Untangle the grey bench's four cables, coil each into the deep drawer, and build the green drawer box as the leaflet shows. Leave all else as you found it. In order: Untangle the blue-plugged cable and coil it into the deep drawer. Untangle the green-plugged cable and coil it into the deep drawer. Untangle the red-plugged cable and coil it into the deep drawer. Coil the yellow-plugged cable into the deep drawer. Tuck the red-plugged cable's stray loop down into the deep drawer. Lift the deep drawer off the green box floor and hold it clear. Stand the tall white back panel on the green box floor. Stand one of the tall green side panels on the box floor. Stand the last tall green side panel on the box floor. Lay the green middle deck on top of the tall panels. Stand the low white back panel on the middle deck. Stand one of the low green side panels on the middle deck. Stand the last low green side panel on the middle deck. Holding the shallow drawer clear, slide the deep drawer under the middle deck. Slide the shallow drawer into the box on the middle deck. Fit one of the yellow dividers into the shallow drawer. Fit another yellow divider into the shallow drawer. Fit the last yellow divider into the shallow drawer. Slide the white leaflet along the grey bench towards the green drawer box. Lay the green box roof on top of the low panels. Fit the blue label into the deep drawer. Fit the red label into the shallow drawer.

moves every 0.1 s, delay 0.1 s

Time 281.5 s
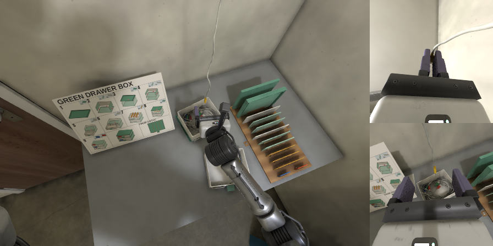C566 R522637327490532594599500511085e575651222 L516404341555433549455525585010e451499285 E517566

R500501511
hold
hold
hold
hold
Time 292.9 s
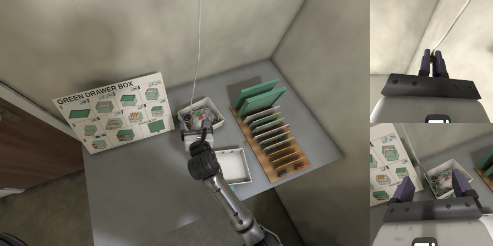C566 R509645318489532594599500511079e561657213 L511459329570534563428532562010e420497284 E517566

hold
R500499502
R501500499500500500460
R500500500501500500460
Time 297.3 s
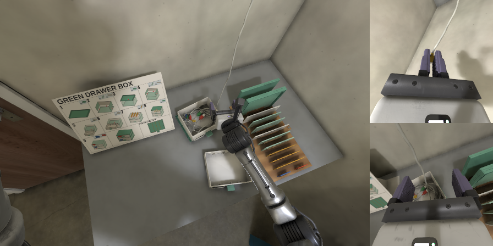C566 R539651340489532594599500511080e583647225 L539495344545580540413527542010e463505288 E517566

R500500499
R500500500500500500460
R500500501500500500460
R500500500500500500460
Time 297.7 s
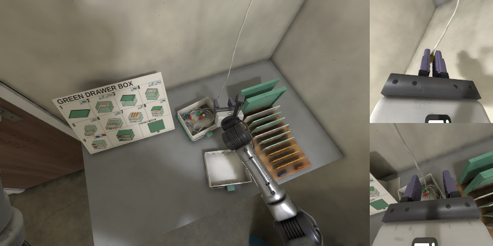C566 R539650341489532594599500511044e583646226 L539495344545580540413527542010e463505288 E517566

R500500500500500500465
hold
R500500500
hold
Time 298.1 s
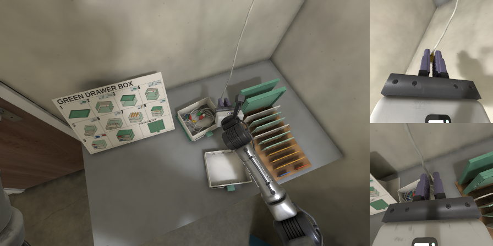C566 R539650341489532594599500511008e583646226 L539495344545580540413527542010e463505288 E517566

hold
hold
hold
R501500490500500500540
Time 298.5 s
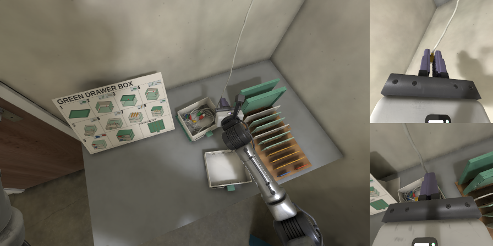C566 R539650341489532594599500511000e583646226 L539495344545580540413527542010e463505288 E517566

R503500478500500500540
R504501466500500500540
R505500460500500500540e510508465 L499499499
R505500458500500500540 L493493496503500498500
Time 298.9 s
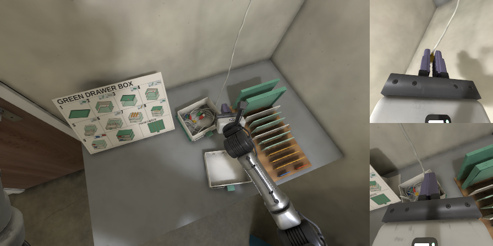C566 R540650332489532594599500511003e586648219 L539495344545580540413527542010e463505288 E517566

R504500461500500500540 L487485491505501496500
R503500470501500500540 L480478486507502495500
R503500480500500500540 L477475483509502494500
R501500490500500500540 L475473482509502493500
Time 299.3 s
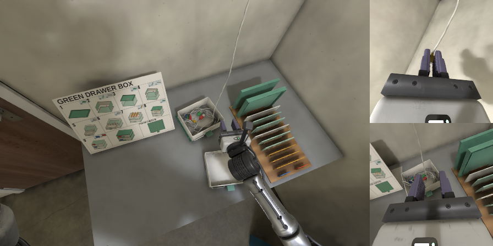C566 R542650315489532594599500511039e590650204 L533489340549575545415528545010e452502288 E517566

R500500497500500500540 L476472482509503493500
R499500500500500500536 L475472482509503493500e463491492
L475473481509502493500
R500500500 L476474482509502493500
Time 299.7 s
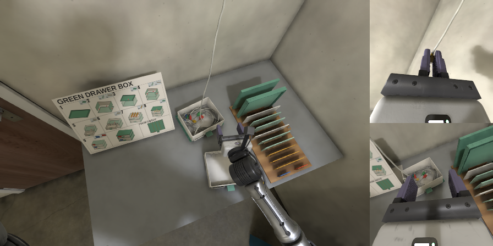C566 R542650313489532594599500511075e591650202 L522477332558562553420530552010e434498286 E517566

R499500500 L478474483509502494500
R489499499 L481479486507502495500
R476499498 L487485490505501496500
R464498496e470513503 L493493496
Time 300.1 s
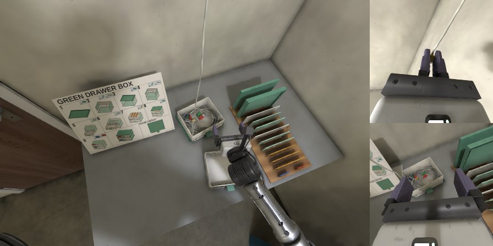C566 R540650312489532594599500511093e590651202 L513466324565549558425530558010e422497283 E517566

R456498495
R451499497
R453498502500500500467 L500500500
R465498513
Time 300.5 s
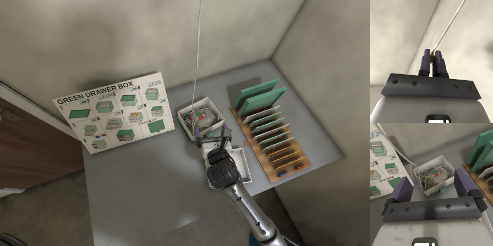C566 R522649311489532594599500511093e575656205 L511465323566547559425530559010e420496282 E517566

R479499525e476500523
R490499532
R494500532
R497500527
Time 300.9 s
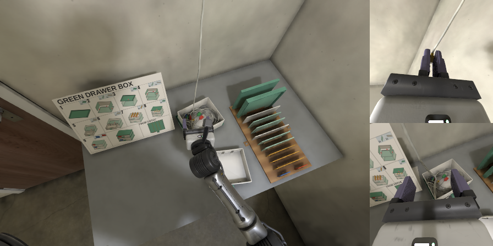C566 R511649320489532594599500511074e563657214 L511465323566547559425530559010e420496282 E517566

R499500520 L500500500500501500500
R499500510
R500500503
hold
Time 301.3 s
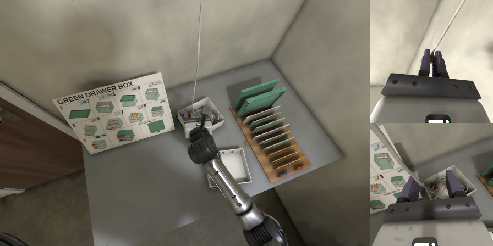C566 R510649329489532594599500511060e562655222 L511465323566547559426530559010e420497283 E517566

R500500500500500500460
R500500500500500500460
R500500500500500500460
hold
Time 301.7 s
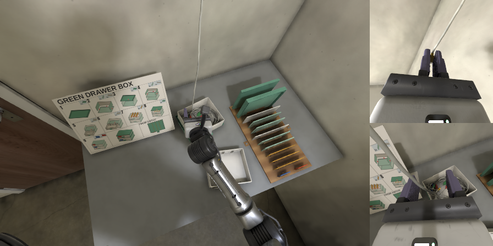C566 R510649329489532594599500511060e562654222 L511465323566547559426530559010e420497283 E517566

R500500500500500500460
R500500500500500500460
R500500500500500500467
hold
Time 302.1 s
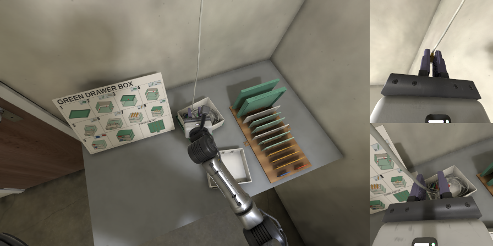C566 R510649329489532594599500511024e562654222 L511465323566547559426530559010e420497283 E517566

hold
hold
hold
hold
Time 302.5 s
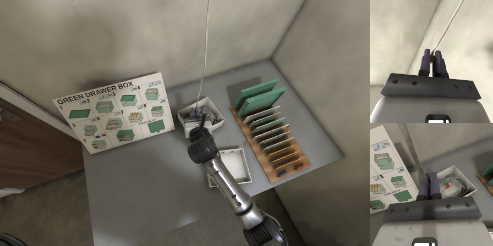C566 R510649329489532594599500511003e562654222 L511465323566547559426530559010e420497283 E517566

hold
hold
R502511497 L502511499497499502500
R506522496 L506522500494498505500
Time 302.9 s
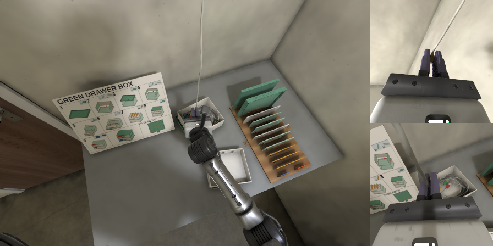C566 R510649329489532594599500511003e562654222 L511465323566547559426530559010e420497283 E517566

R515525503 L515525508492498506500e515500503
R525520513 L525521517492499506500
R530516519 L530516522493499506500
R532515520 L531515524493498506500
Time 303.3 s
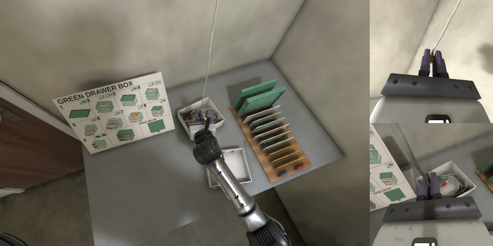C566 R516658331489532594599500511003e565655220 L517474327561558555422530554010e427497285 E517566

R529518519e511495506 L529519523492498506500
R527523517 L527524521493498505500
R523527515 L524527518493498505500
R522528513 L522529517493498506500
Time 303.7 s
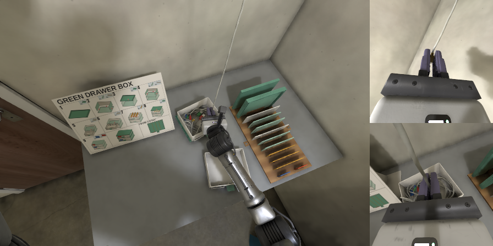C566 R528666339489532594599500511003e571652223 L530482337554569549418529549010e446500287 E517566

R518524510 L518525515493498506500
R513519507500500500522 L513518511493499505500
R507510504 L507509506496499503500
R502503502 L502503502
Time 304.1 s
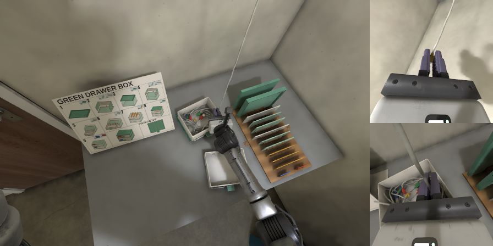C566 R536677344489532594599500511003e571651225 L538493343546578542414527544010e461505288 E517566

hold
hold
hold
R500500497500500500540
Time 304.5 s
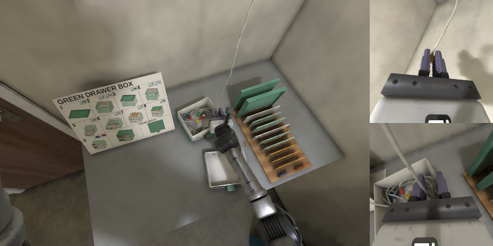C566 R537677345489532594599500511025e571651225 L539494344545579541414527543010e462505288 E517566

R502496485500500500540
R504489474500500500540
R504474476500500500540
R502459487500500500533e522494494
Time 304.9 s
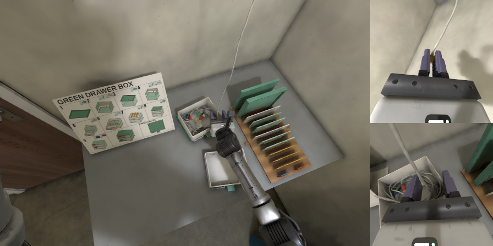C566 R538675338489532594599500511052e575652220 L539494344545579541414527543010e462505288 E517566

R501450501e518490508
R499452510500500500480
R498464518
R497477522
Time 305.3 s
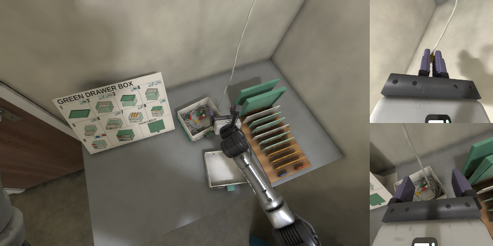C566 R538656337489532594599500511085e583648222 L539494344545579541414527543010e462505288 E517566

R498489515
hold
R500500499
R500500499500500500460
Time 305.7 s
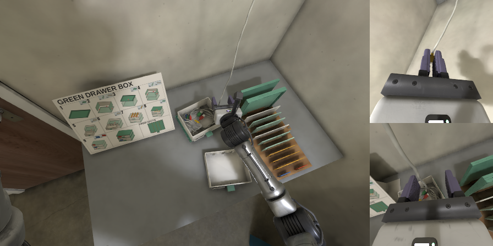C566 R538650343489532594599500511053e583645229 L539494344545579541414527543010e462505288 E517566

R500500500501500500460
R500500500500500500460
R500500500500500500500
hold
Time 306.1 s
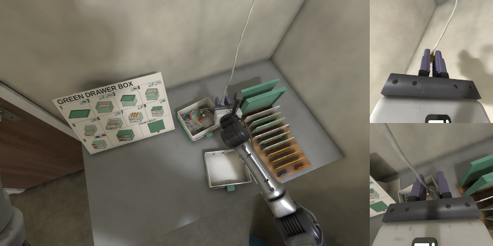C566 R538650343489532594599500511023e583645229 L539494344545579541414527543010e462505288 E517566

hold
hold
hold
hold
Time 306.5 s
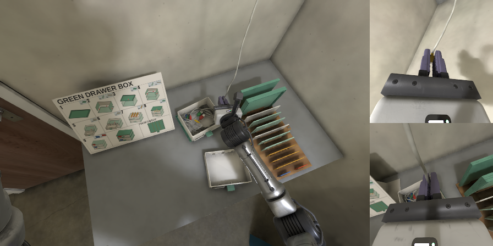C566 R538650343489532594599500511003e583645229 L539494344545579541414527543010e462505288 E517566

hold
R503512500 L503512501497497500500e498501502
R506524501 L506523501494494500500
R506529500 L506529501494493500500
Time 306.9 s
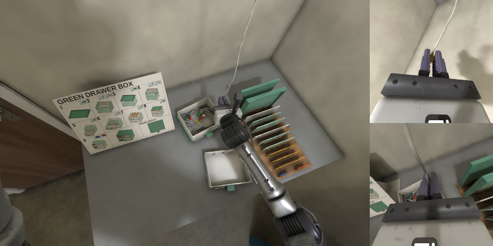C566 R538651343489531594599500511003e583646228 L539496344545580541413528541010e462505288 E517566

R504527502 L503528502494493500500
R495524511 L493523511494493500500
R485519522 L484519523494493500500
R479514529 L479515528494493500500
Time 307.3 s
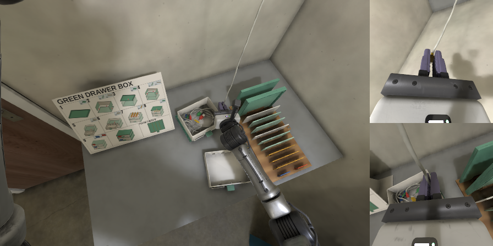C566 R539664345489532594599500511003e579648227 L540508346540583538409531529010e459509293 E517566

R479514528 L479515528494493500500
R483517523e467497519 L481517524494493500500e495508507
R486519519e468498515 L484519520494493500500e495508507
R489519515 L488518515494493499500e496509507
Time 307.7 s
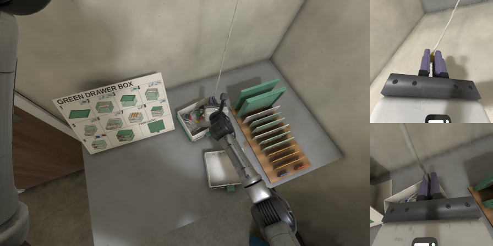C566 R531671357489531594599500511003e565646237 L531515358537587534407533516010e458514297 E517566

R492517512500500500522 L492517512495493500500
R496511506 L495510507497495500500
L498503502
hold
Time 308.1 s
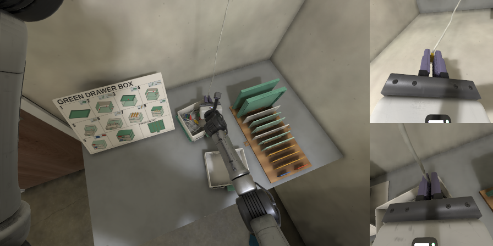C566 R527677362489531594599500512010e555645242 L527522363534589531406535505010e457517299 E517566

hold
hold
R500498499500500500540
R503492492500500500540
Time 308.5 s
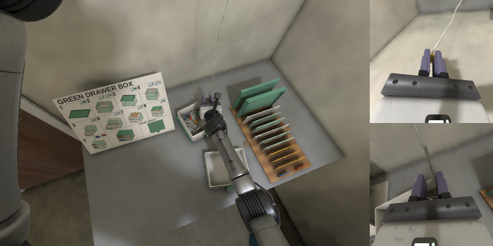C566 R527677362489531594599500511025e555645242 L527522363534589531406535504010e456517300 E517566

R505483485500500500540
R505472487500500500540
R502461494500500500533
R500455500e520492505
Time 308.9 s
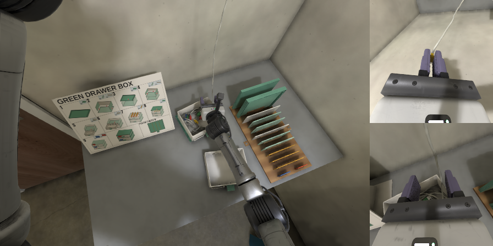C566 R528670357489532594599500511061e563646238 L527522363534589531406535505010e456517300 E517566

R499455502500500500480e515491508
R499458507e511487515
R499461514e507484520
R498470519e500484521
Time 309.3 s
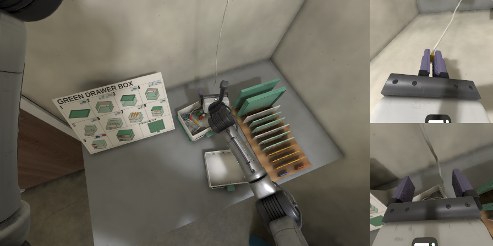C566 R528651358489532594599500511085e570642242 L527522363534589531406535505010e456517300 E517566

R497481518
R498492510
R500497503
hold
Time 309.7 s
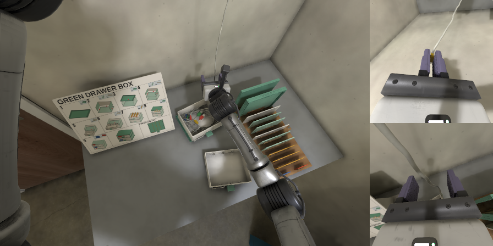C566 R527642365489531594599500511060e570636249 L527522363534589531406535505010e457517299 E517566

R500500500500500500460
R500500500500500500460
R500500500500500500460
hold
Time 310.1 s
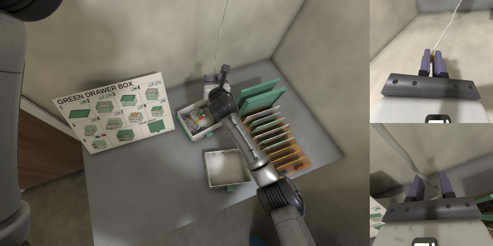C566 R527642365489532594599500511032e570636249 L527522363534589531406535505010e456517299 E517566

hold
hold
hold
hold
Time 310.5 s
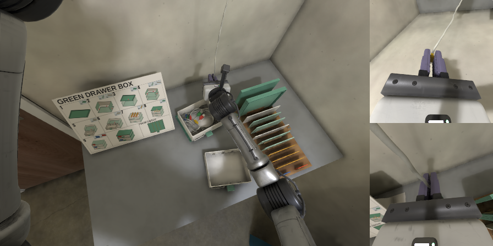C566 R527642365489532594599500511003e570636249 L527522363534589531406535505010e456517299 E517566

hold
hold
R498513503 L498513503498497500500
R497526505 L496525506495493501500
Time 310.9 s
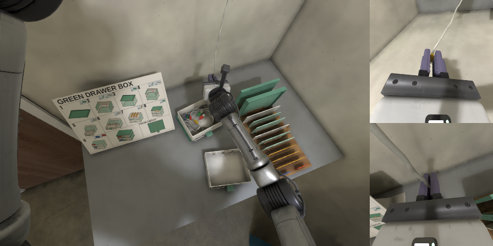C566 R527642365489531594599500511003e570636249 L527522363534589531406535504010e456517299 E517566

R497531505 L496531507494491501500
R498529503 L497529504495491501500
R487523494 L486524495495492501500e474503507
R474519483 L473518485495492500500e456497505
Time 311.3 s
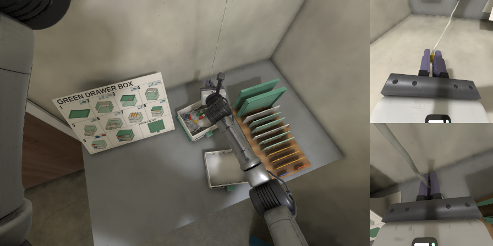C566 R526655366489532594599500511003e565638248 L525535365529592528406533489010e454522303 E517566

R466516478 L466516479495491500500e450497503
R468515478 L466515477494491501500e454499501
R472515481 L470515480494492501500e462500500
R476519484 L474518484494492501500e469502499
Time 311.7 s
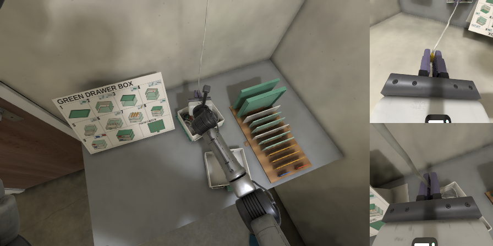C566 R512662357489532594599500511003e555645242 L511542356525594525409531474010e434521305 E517566

R478524485 L477524486494491501500
R480528487e473509485 L478528487494491501500
R483527490 L482526490494491501500
R487522493500500500522 L486520494495492501500
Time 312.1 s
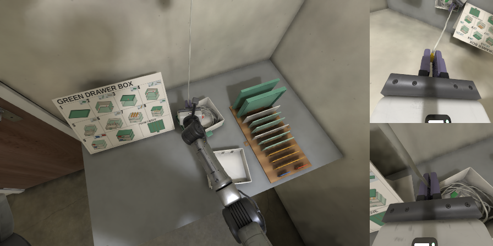C566 R503673351489532594599500511003e545649235 L501553350521596520413527460010e421523305 E517566

R494512497 L493511497
L498504499499499500500
hold
hold
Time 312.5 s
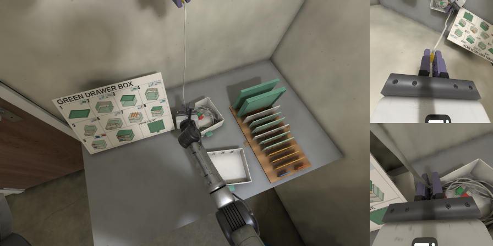C566 R500677350489532594599500511014e540650233 L498557349519597517415525454010e417525305 E517566

hold
R500499499500500500540
R500490495500500500540
R500479490501500500540
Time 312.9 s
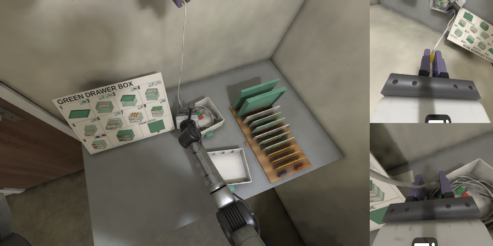C566 R500677349489532594599500511038e540650233 L498557349519597517415525454010e417526305 E517566

R500468492501500500540
R500461498500500500533
R499457505e509494510
R499459508500500500480
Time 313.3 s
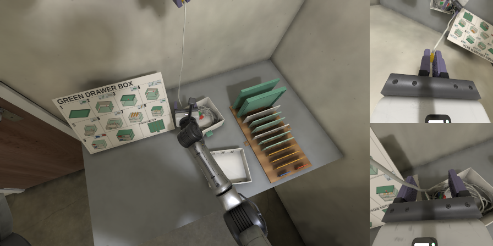C566 R500662347489532594599500511074e546651233 L498557349519597517415525454010e417525305 E517566

R498469511
R499479513 L500500500
R499489509
hold
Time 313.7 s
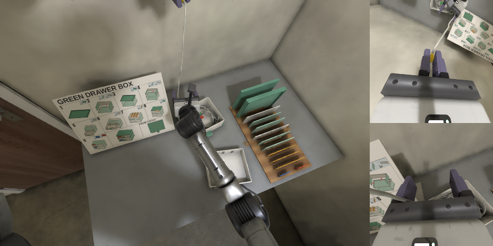C566 R500650352489532594599500511071e547647239 L498557349519597517415525454010e417526305 E517566

hold
R500500500500500500460
R500500501500500500460
R500500500500500500460
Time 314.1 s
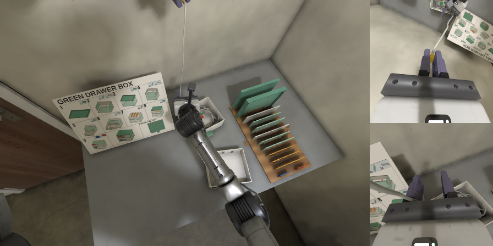C566 R500650352489532594599500511036e547647240 L498557349519597517415525454010e417526305 E517566

hold
hold
hold
hold
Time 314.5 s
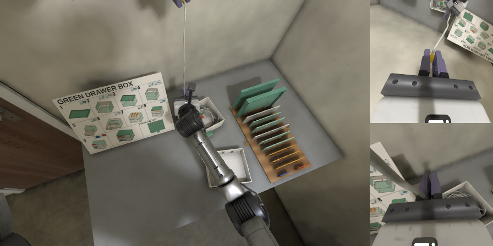C566 R500650352489532594599500511003e547647240 L498557349519597517415525454010e417526305 E517566

hold
hold
hold
R497511505 L496511503498496501500
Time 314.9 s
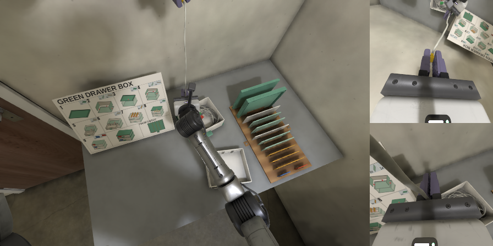C566 R500650352489532594599500511003e547647240 L498557349519597517415525454010e417526305 E517566

R493522509 L492522506497493501500
R492527508 L491527506497492501500e496508503
R495527504 L493526501496491502500
R505525491 L503523488496491502500
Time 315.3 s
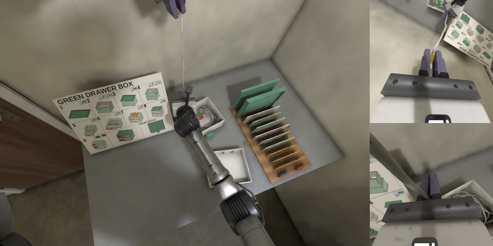C566 R497659355489532594599500511003e543646241 L495567351516598515420522444010e416528306 E517566

R514520478 L513520475497492502500
R520517471 L519517468497492502500
R521515472e517516470 L519514468496492502500
R518516477 L517515473496492501500
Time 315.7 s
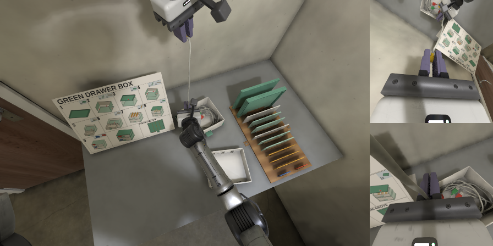C566 R503668346489532594599500511003e547651233 L501575340511599512427516433010e418529307 E517566

R514519481 L514518477496492501500e512498501
R511520484 L510519480496492502500
R508518488500500500522 L507516484496493502500
R505511493 L504510491498495501500
